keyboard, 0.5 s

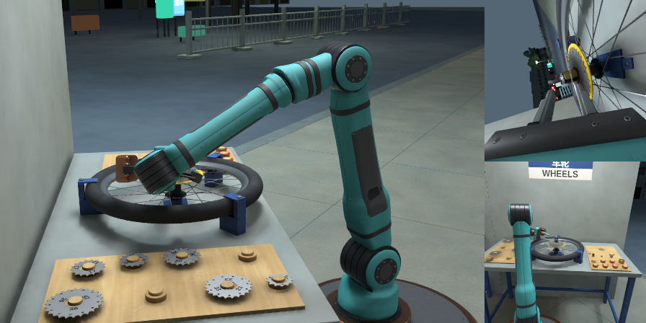R -191 448 1473, 2 22 98, 0 98 -22, 40. Camera 601, 0 28 96, 100 0 0

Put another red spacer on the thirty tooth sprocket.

> r4 s1
